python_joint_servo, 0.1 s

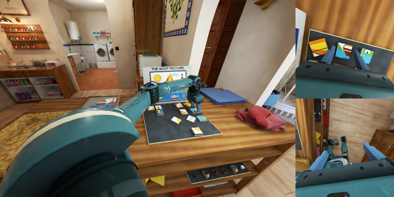R joints 161 37 -125 90 -38 106 -136, 357 -214 398, 0 0 -100, 0 -100 0, 110. L joints 82 38 -76 46 -95 74 -17, 665 367 47, 29 -13 -95, -38 -92 1, 58. Torso joints 350. Base. Head 57 30. Camera 79 76 443, 47 73 -50, 84 -55 0
right.servo_j([2.816, 0.640, -2.174, 1.572, -0.656, 1.857, -2.381])
right.gripper.move(0.110)
left.servo_j([1.438, 0.671, -1.328, 0.796, -1.656, 1.299, -0.295])
left.gripper.move(0.058)
torso.move(0.350)
base.move(0.000, 0.000, 0.000)
head.move(0.994, 0.523)

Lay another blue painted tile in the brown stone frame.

left.servo_j([1.423, 0.663, -1.326, 0.774, -1.651, 1.285, -0.326])
